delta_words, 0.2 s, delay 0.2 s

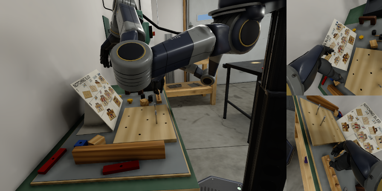R 75 329 970, -4 100 -4, -74 -5 -67, 21, tips 15 29 125, 24 65 125, 7 65 126, -10 40 66, -21 39 60. L -127 82 682, 0 100 0, 72 0 -69, 96, tips 15 12 123, 21 -106 124, 4 -106 125, -13 -107 122, -28 -104 102. Base. Camera 417, -4 33 94, 99 11 0

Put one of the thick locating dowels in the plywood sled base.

R left 5 down 10 near 7 ccw 1 open 1t501500499i500500500m500500499r500500501l500500501 L right 0 tipaway 0
